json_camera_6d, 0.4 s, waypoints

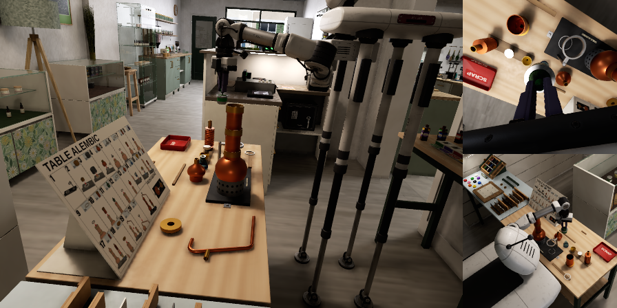R -36 -260 1190, -7 94 35, 59 32 -75, 13. Base. Camera 511, 6 -93 -35
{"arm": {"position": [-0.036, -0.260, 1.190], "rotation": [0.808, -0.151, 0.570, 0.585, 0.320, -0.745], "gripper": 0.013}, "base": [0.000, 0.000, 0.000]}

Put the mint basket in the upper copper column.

{"arm": {"position": [-0.003, -0.263, 1.035], "rotation": [0.807, -0.149, 0.571, 0.586, 0.317, -0.746], "gripper": 0.008}, "base": [0.000, 0.000, 0.000]}
